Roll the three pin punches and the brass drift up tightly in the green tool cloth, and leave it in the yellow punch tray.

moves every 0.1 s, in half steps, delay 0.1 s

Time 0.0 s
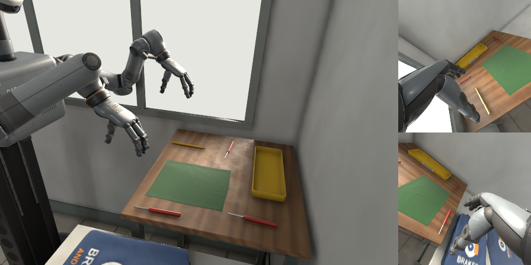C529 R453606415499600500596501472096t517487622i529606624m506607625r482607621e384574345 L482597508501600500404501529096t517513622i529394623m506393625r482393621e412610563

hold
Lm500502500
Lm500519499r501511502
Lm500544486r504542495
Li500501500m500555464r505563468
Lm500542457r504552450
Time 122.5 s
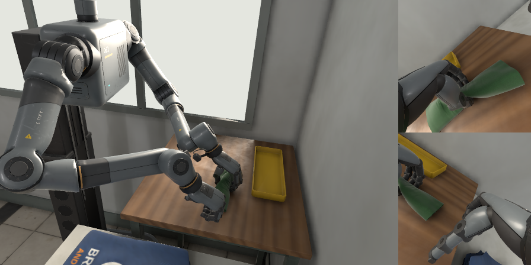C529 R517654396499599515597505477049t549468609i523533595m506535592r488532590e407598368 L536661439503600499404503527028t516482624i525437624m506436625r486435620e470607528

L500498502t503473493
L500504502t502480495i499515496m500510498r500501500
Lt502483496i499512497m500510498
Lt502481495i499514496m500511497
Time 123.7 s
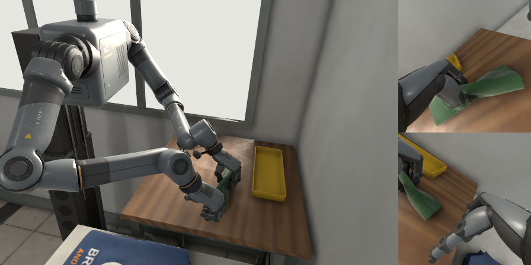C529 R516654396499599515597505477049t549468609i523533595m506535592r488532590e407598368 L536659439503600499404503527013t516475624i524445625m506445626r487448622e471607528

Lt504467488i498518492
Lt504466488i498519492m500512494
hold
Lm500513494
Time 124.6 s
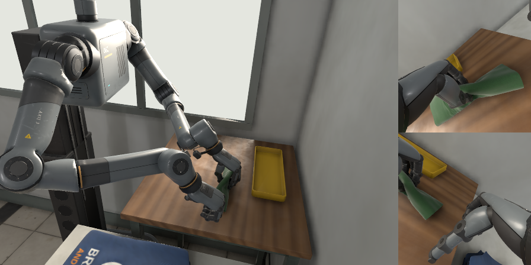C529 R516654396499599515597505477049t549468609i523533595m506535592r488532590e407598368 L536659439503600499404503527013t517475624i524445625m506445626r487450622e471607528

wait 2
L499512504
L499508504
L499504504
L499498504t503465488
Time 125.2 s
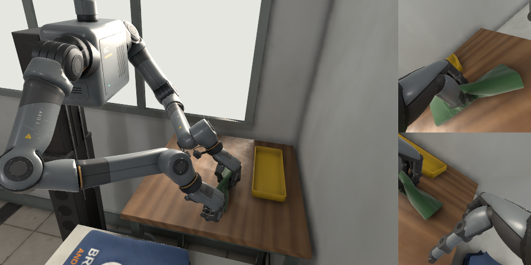C529 R517654396499599515597505477049t549468609i523533595m506535592r488532590e407598368 L536658439503600499404503527013t517475624i524445625m506446626r487450621e471607528

L500492502
L500486502m500513494
L500482500i498521491
L500480500
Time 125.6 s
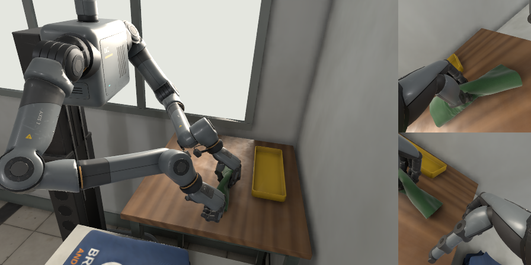C529 R517654396499599515597505477049t549468609i523533595m506535592r488532590e407598368 L536657439502600499404502527011t517474624i524445626m506446626r487452621e471607529

L500484500t504470489i499518493
L500486498t504476491
Lt504475490m500510495
Lt504474489i499517492m500511495
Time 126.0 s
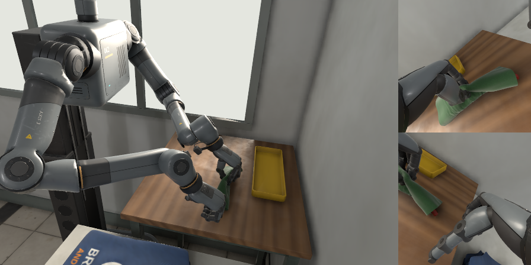C529 R517654396499599515597505477049t549468609i523533595m506535592r488532590e407598368 L536654439502600499404502527000t516465623i524450625m506450625r488454620e471606529

L498492502t504473489i499518492m500511495
hold
L500496500t504472488
Lt505471488i499518491r500501500
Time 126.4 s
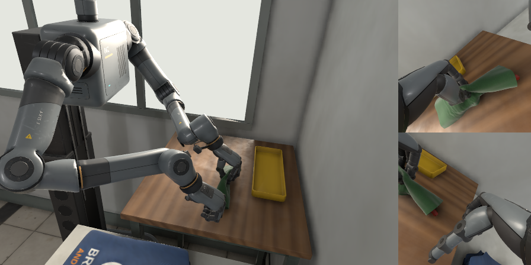C529 R517654396499599515597505477049t549468609i523533595m506535592r488532590e407598367 L536654439502600499404503527000t516466623i524451624m506451625r488455619e471606529

hold
hold
hold
hold
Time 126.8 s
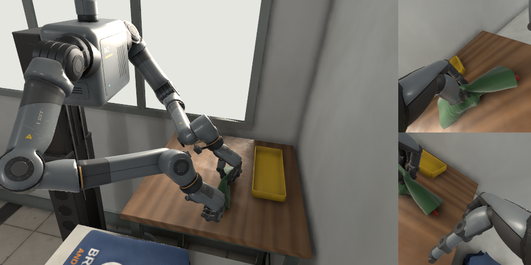C529 R517654396499599515597505477049t549468609i523533595m506535592r488532590e407598368 L536654439502600499404503527000t516465623i524450625m506451626r488455620e471606529

hold
Rt497502503i500502504m500502503r500502503
Rt470527514i504548529m500536529r497538529
Rt470522513i505563529m500563532r495559531
Rt477513507i505557519m500562524r495557523
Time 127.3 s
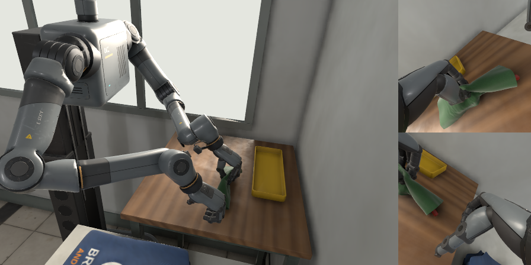C529 R517654396499599515597505477054t533482620i524555618m506551611r487549610e407598368 L536654439502600499404503527000t516465623i524450625m506451626r488455620e471606529

Rt491500500i503535500m500539505r497538505
Rm500517499r498519499
Ri501508497m500508499r499511499
Rt499500500i500503499m500504500r499508499
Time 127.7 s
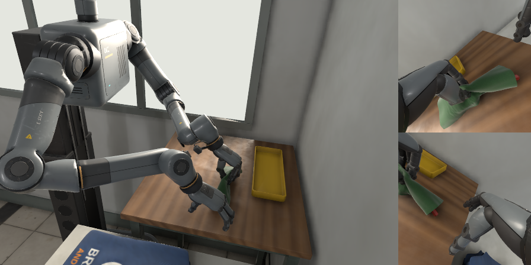C529 R517654396499599515597505477096t518487622i529604624m506604625r483601622e407598368 L536654439502600499404503527000t516465623i524450625m506451626r488455620e471606529

hold
hold
hold
R496500499500494500500
R494500499498484498500
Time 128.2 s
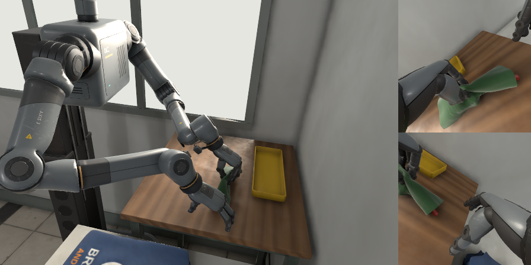C529 R517654396499599515597505477096t517487622i529606623m506607625r482607621e407598368 L536654439502600499404503527000t516465623i524450625m506451626r488455620e471606529

R494498499496474497500
R492498499496468497500
R492498499498466498500
R492498499498464498500
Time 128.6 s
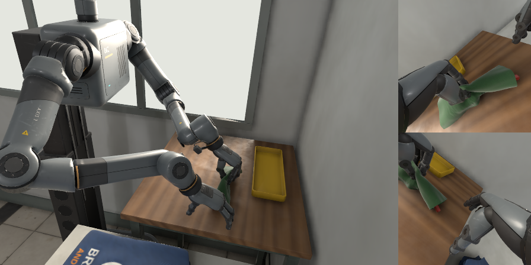C529 R516654396498599513600503495096t517487622i529606623m506607625r482607621e407593363 L536654439502600499404503527000t516465623i524450625m506451626r488455620e471606529

R492498499496464497500
R490500499496466497500
R492500499497464495500
R492498499497464495500
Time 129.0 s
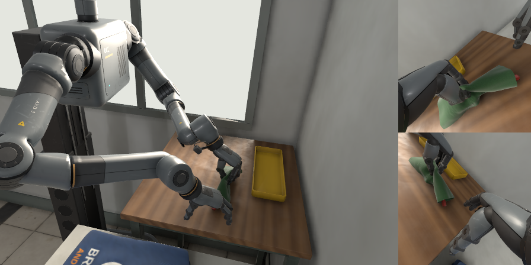C529 R514654396497599510598501522096t517487622i529606623m506607625r482607621e409585358 L536654439502600499404503527000t516465623i524450625m506451626r488455620e471606529

R490498497496466497500
R490498497496466497500
R492498497498464498500
R492498499498464498500
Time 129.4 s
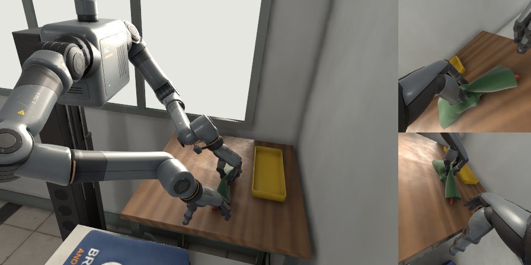C529 R512654395497600506588499547096t517487622i529606623m506607625r482607621e413576353 L536654439502600499404503527000t516465623i524450625m506451626r488455620e471606529

R492498499496464497500
R490500499496464497500
R490498499496464497500
R490500501496466497500
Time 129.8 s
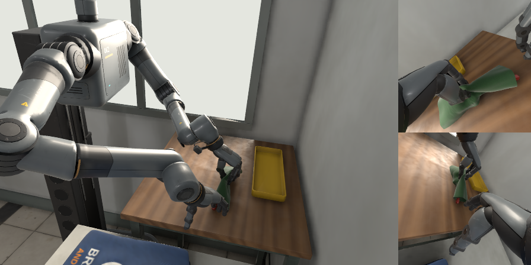C529 R510654394498600503572499569096t517487622i529606623m506607625r482607621e417571352 L536654439502600499404503527000t516465623i524450625m506451626r488455620e471606529

R492502501496468497500
R493508503498470498500
R501522510498480498500
R506536513498490500500
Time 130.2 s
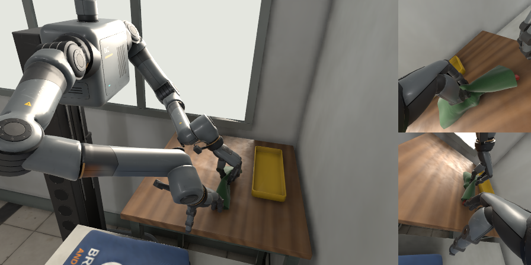C529 R509655394500600501553499585096t517487622i529606623m506607625r482607621e420571352 L536654439502600499404503527000t516465623i524450625m506451626r488455620e471606529

R506534515
R504524513
R501514506
hold
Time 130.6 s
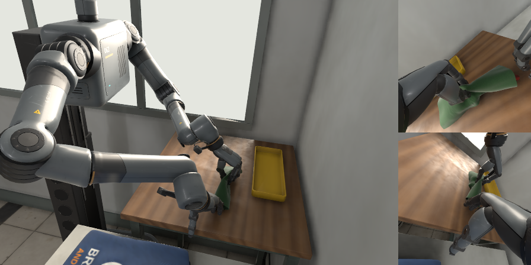C529 R510662397500600500549500587096t517487622i529606623m506607625r482607621e422577354 L536654439502600499404503527000t516465623i524450625m506451626r488455620e471606529

hold
hold
hold
R503500507
R506500513e510500501
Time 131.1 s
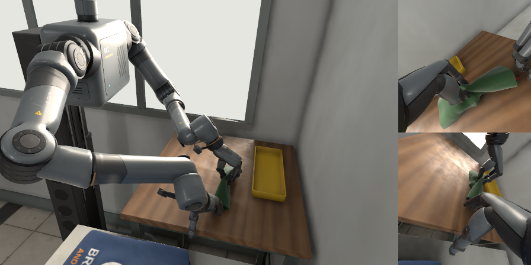C529 R510662397500600500549500587096t517487622i529606623m506607625r482607621e423578355 L536654439502600499404503527000t516465623i524450625m506451626r488455620e471606529

R506498517
R506498517
R506500517
R506500517
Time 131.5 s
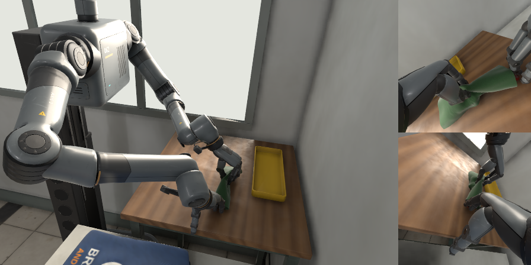C529 R512662401500600500549500587096t517487622i529606623m506606625r482607621e424578355 L536654439502600499404503527000t516465623i524450625m506451626r488455620e471606529

R506500515
R508498515m500502500
R506498515
R504500515i500501500
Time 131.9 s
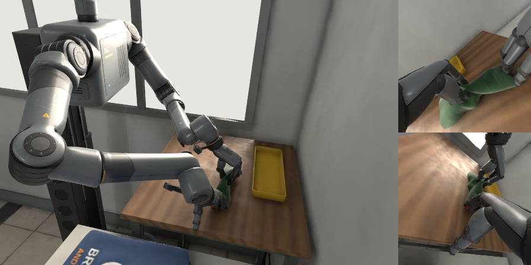C529 R514662404500600500549500587096t517487622i529605624m506606625r482607621e426580356 L536654439502600499404503527000t516465623i524450625m506451626r488455620e471606529

Rm500502499
hold
R500500502
hold
